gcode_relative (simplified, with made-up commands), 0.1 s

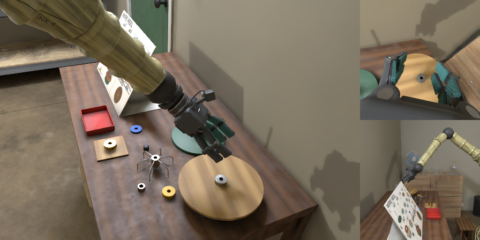R 891 -491 162, 39 -66 -64, -86 -51 0, 69. Camera 359 -819 697, 59 54 -60, 70 -72 4

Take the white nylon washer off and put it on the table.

G91 G1 X10.3 Y14.2 Z13.5
